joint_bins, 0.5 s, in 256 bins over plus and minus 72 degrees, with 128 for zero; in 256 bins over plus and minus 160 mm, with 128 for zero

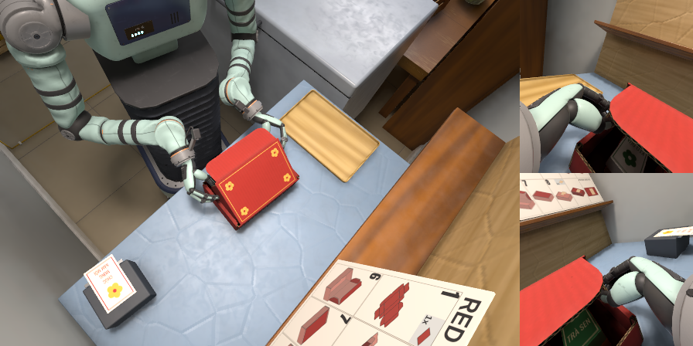R joints 14 15 -41 115 -20 -73 150, 486 -52 98, 70 59 -40, 64 -77 1, 4, tips 13 32 104, 18 49 106, 4 47 105. L joints 1 14 -32 124 -28 -78 154, 454 160 99, 85 -34 -40, -38 -93 -1, 3, tips 13 -32 104, 20 -49 106, 4 -47 105. Torso joints 229. Base. Camera 722 -144 903, -26 26 -93, 52 85 9

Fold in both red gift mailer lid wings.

128 128 128 128 128 128 128 83 127 116 128 128 141 127 128 139 128 128 128 128 128 128 128 128 0 128 128 128 128 129 127 128 128 128 128 128 128 128
